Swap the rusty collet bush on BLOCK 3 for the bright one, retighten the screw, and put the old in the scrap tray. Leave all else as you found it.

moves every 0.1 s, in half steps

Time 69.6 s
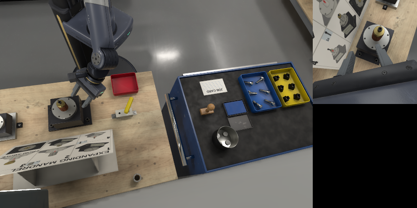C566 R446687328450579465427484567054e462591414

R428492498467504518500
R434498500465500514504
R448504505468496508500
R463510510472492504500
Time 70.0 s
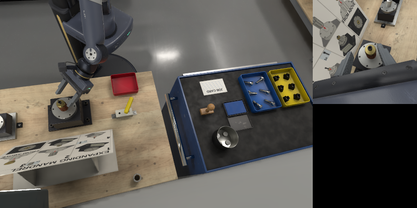C566 R433687328444564447428494569059e458590417

R477512509480492501500
R488510507486494499500
R496504504
R500500502498498500500
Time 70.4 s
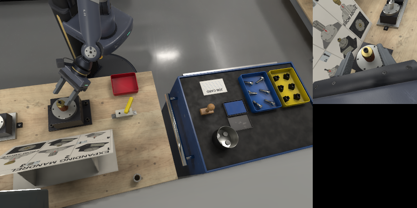C566 R431689329446559440425500567059e457590418

hold
hold
R494516498
R490534491500500500497
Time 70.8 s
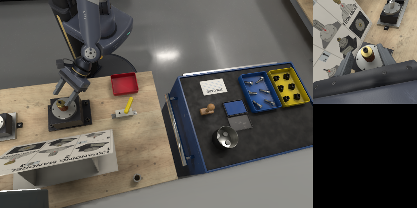C566 R430692329447559440425500566057e457590417

R489542489
R489542489500500500494
R490538491
R492532494500500500495
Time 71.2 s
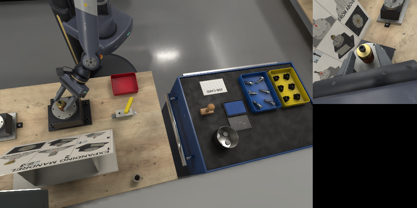C566 R428700327447559440425500566046e456594408

R494528494
R496522496
R498512498
hold
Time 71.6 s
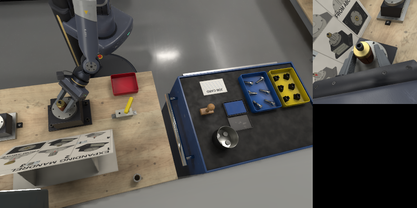C566 R427704326447559440425500566045e456597403

hold
R500498502500500500460
R500500502500500500460
R500500500500500500460
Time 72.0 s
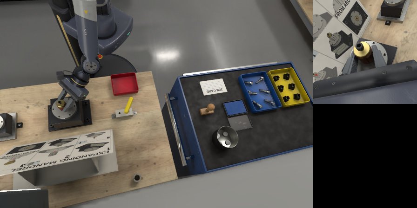C566 R427704326447559440425500566035e456597403

hold
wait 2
R500494500
R500490500
R500486500
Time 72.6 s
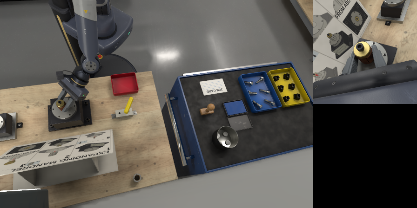C566 R427703326447559440425500566034e456596404

R500486502
hold
R500494502
hold
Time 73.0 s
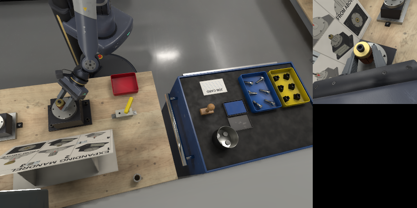C566 R427702326447559440425500566034e456595405

hold
R500482500
R502466504
R505464522500496502500
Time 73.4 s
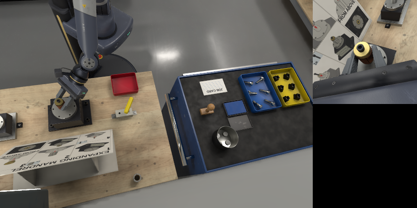C566 R427698326447559440425500566034e456594409

R510474545500494502500
R516486567500492500500
R520502583500490500500
R519526585500488500500
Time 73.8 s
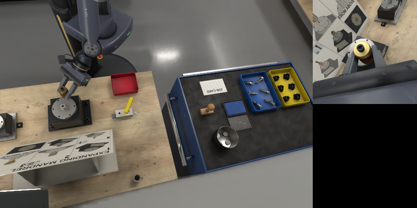C566 R430696339450559437421500562034e456589420

R518548579500486500500
R515568565500486500500
R513578551500488500500
R512578541500490500500
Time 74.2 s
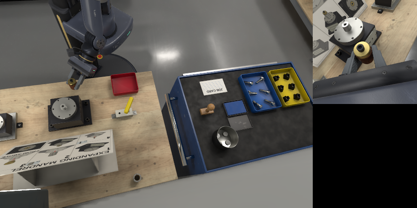C566 R433709354457559432415500553034e457592412

R510570533500490500500
R507560522
R503550514500498498500
R502538508
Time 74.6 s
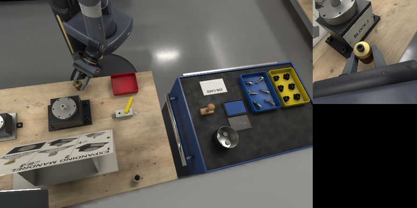C566 R435723359460559430413500549034e459604393

R500528504
R500516502
hold
hold
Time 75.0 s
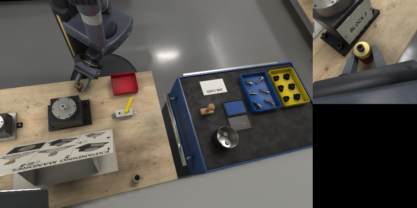C566 R435727359461559430413500549034e459609387

hold
R500506502
R500514500
R500514500
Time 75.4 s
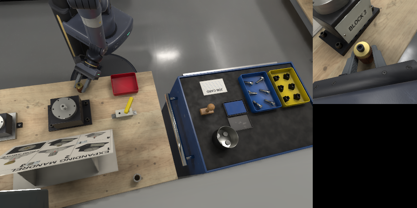C566 R435729359460559430413500549034e459611386

R500512502
R500508500
R500506500
R500506500
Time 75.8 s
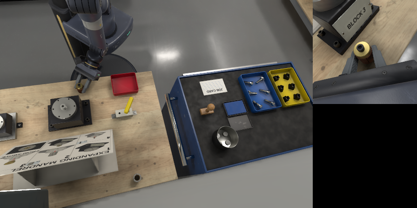C566 R435730359460559430413500549034e460613383

hold
hold
R500508500500498500516
hold
R498502498500500500500
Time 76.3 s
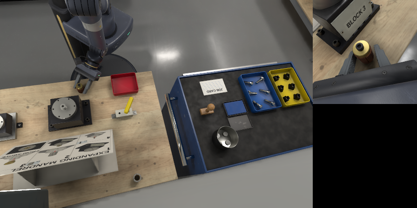C566 R435731359461559429413500549049e459615382

hold
R500498502
hold
hold
hold
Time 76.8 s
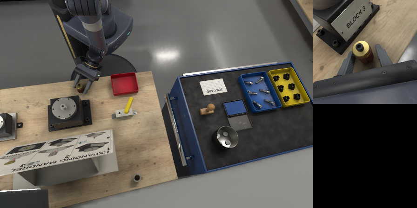C566 R435731359461559430413500549050e459614382

R506482508
R509462517
R513444523
R519434521500500500505
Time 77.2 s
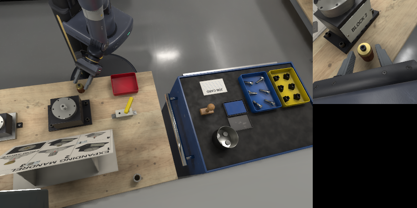C566 R437722363461559430413500549051e461606391

R534432504500498500500
R547436481500496500508
R560440459500496502500
R569444448498496500500
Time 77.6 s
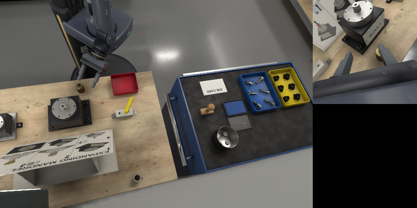C566 R448709357462558428411500547063e465592413

R575448440498494500500
R573452438500494500500
R571456438500494500500
R574458436498494500500
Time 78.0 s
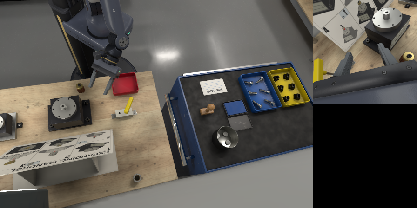C566 R464698344465558426410500543063e467589421

R574464436498494500500
R572470434498494500500
R570474430498494500500
R572478426500494500500
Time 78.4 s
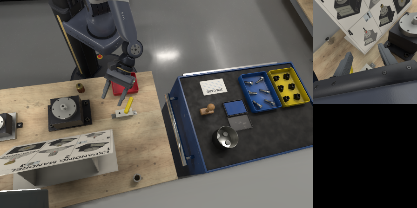C566 R480692329468557425408500539063e472591418

R568486426500492500500
R566492423498492500500
R562500419498494502500
R559508415498494502500
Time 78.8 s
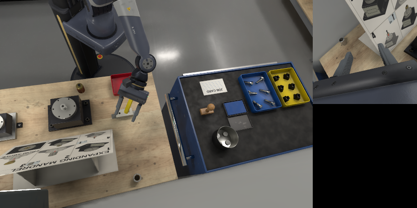C566 R495691311471557423406499535063e479598409

R553516415498494500500
R547522410498494500500
R539530408498494500500
R531536412498494500500
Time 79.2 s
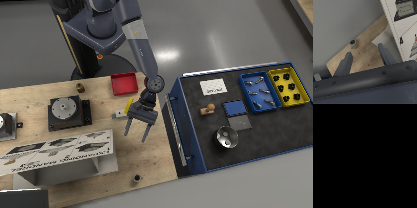C566 R505697292474556421405499531063e486609396

R525540411498492500500
R519544409498492500500
R513548409496494500500
R509550412496494500500
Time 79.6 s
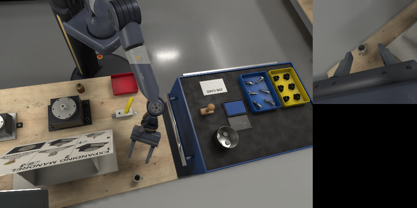C566 R510707272477555420404499527063e490625383

R504546422498494500500
R500540434498494500500
R496534456
R497526478
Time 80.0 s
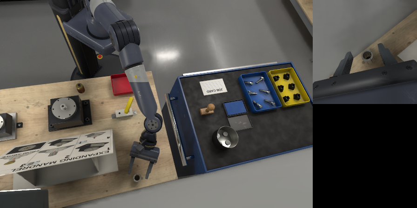C566 R511716259480555419403499524063e490641374

R498512492
hold
hold
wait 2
R496512498
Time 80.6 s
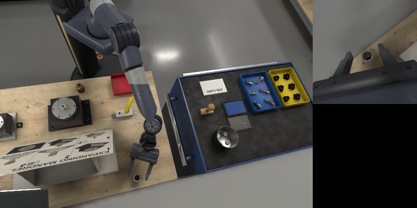C566 R511717259480554418403500524063e490643373

R496526494500500500497
R496532492
R496530492
R496530494500500500492
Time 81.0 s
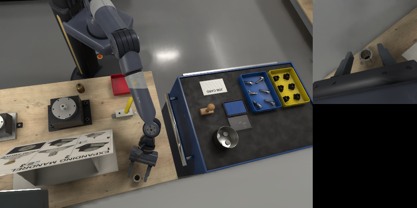C566 R510724257480555419403499524060e491649371

R498526496500500500487
R498520498
R498518500
R498510500
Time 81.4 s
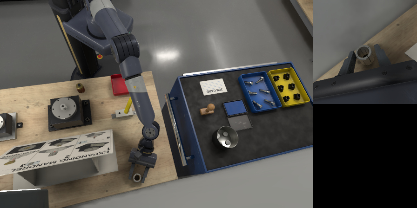C566 R510729256480555419403499524047e491654369

hold
hold
R500496502500500500460
R500498502500500500460
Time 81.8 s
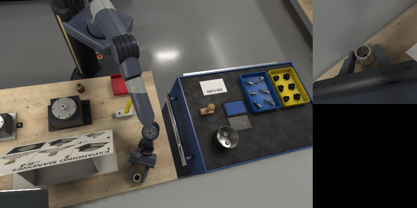C566 R510730255480555419403499524042e491655369

R500498502500500500460
R498498502500500500466
hold
hold
hold
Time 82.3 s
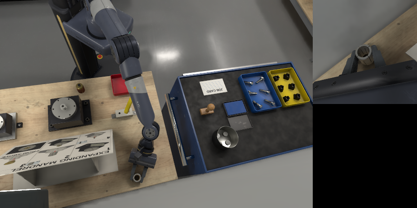C566 R510730255480555419403499524034e491655369

R500478504
R499458510
R501440526498502498500
R502436546500506500500
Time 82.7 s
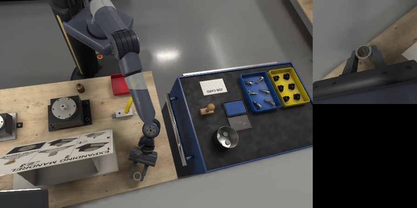C566 R510723258480555419403500524034e491647371

R502430566500508500500
R500432580500510500500
R495434588500512500500
R489438590500514500500
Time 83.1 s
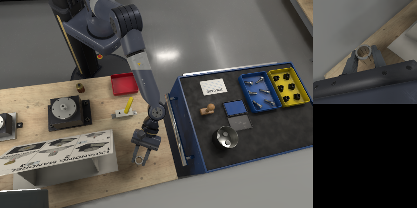C566 R510709274474554420405500531034e491628381

R483442591500512500500
R475446591500512500500
R463448590500512500500
R455454590500512500500
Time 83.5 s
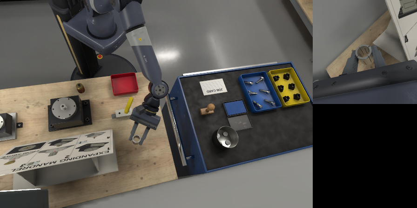C566 R505697293468554422408500538034e489612394

R441460585502512500500
R432468578502512500500
R418474572500514500500
R410482563500514500500
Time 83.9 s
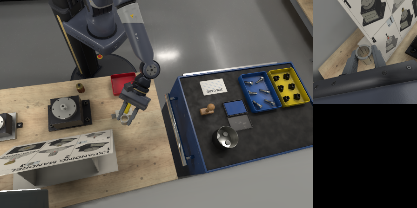C566 R490690310461554426411500546034e481600406

R405490553500512500500
R397494547500512502500
R396500536500512502500
R396504528500512500500
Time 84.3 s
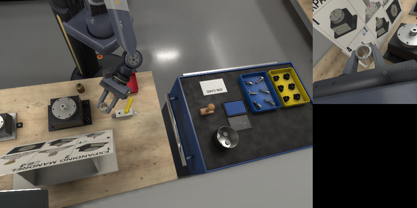C566 R469689320455554429416500554034e472594412

R393506524500512500500
R395506520500512500500
R393508514500512500500
R395510510500512502500
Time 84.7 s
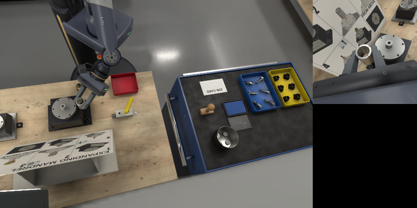C566 R446691324449555433421500561034e463592414

R405510509500510502500
R419510508500508500500
R444512503500506500500
R468516502500504500500
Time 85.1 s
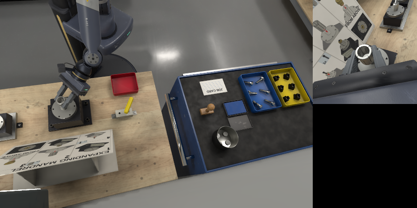C566 R428693326445555437424500565034e457592411

R488510501
hold
hold
hold
hold
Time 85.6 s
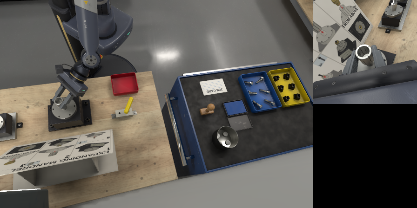C566 R427695326445555437425500566034e456593410

R500510500
R500520498
R500520498
R500514500
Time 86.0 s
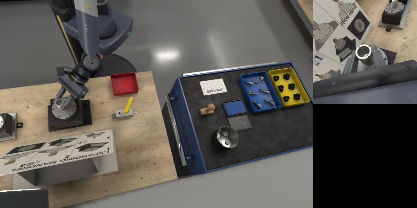C566 R427698325445554437425500566034e456595407

R500510502
R500508502
R500504502
hold
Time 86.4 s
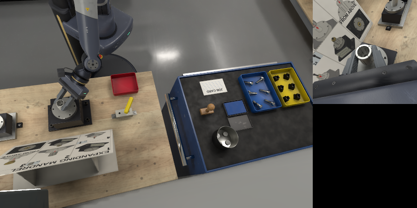C566 R427700325445555437425500566034e457595405

hold
R500506500
R500512500
R500514500
R500512502
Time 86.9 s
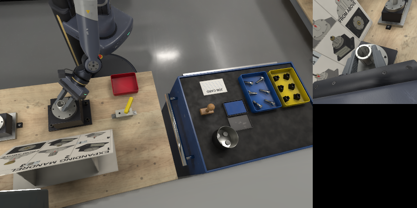C566 R427702325445554437425500566034e457597403

R500508500
R500506500500500500516
R500504500
hold
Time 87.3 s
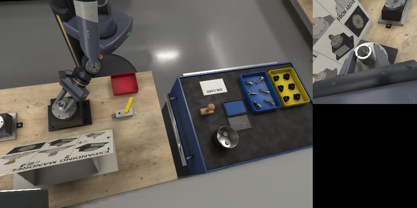C566 R427704325445555437425500566049e457597402

hold
hold
hold
R508486508
R515470519
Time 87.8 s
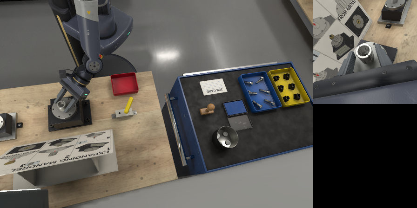C566 R428702326445555437425500566050e457597403

R522454529
R526450539500500500504
R523462559502496500500
R518480577502490498503
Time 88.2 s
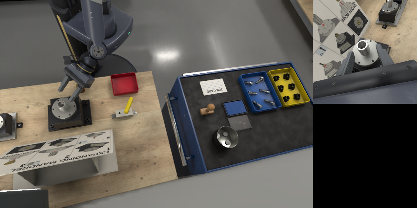C566 R433693337446555436423500564056e458590417

R513504585502486498500
R511526585504484498500
R510552575504484498500
R509568565504484498500
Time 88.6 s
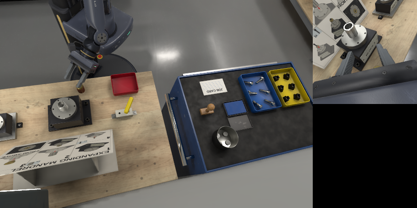C566 R435701354455557431416499555056e457587424

R507570548504486496500
R506562536502490496500
R503546520500494498500
R501532510
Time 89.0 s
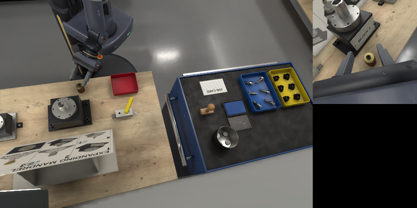C566 R436712361461559429413500549056e458593410

R500516504
R500506502
hold
hold
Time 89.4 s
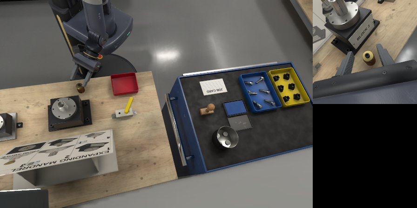C566 R436714362461559429413500549056e459595406

R500510500502500500497
R498520498500500500492
R496524496
R496526498500500500495
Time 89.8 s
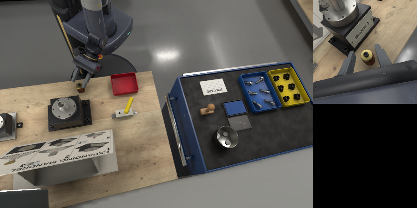C566 R436718361461559429413500549044e459599400

R498524498
R498520498
hold
R500502500
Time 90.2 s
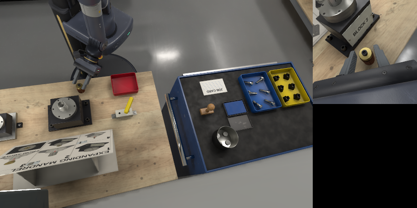C566 R435721361461559429413500549043e459603394

hold
R500500500500500500460
R500500500500500500460
R500500502500500500462
hold
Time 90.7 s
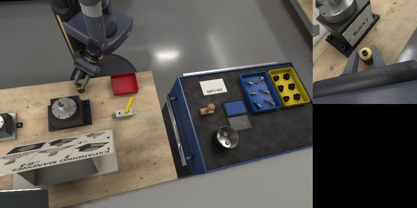C566 R435722361461559429413500549031e459603394

hold
R500500500
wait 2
R500482500
R500462500
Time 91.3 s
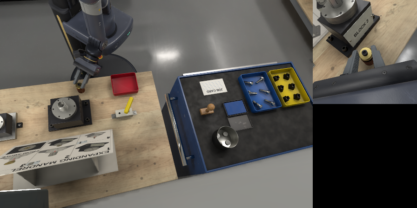C566 R435719360461559430413500549031e459602396

R500448500
R498442496
R495434486500504502500
R491426473500510502500
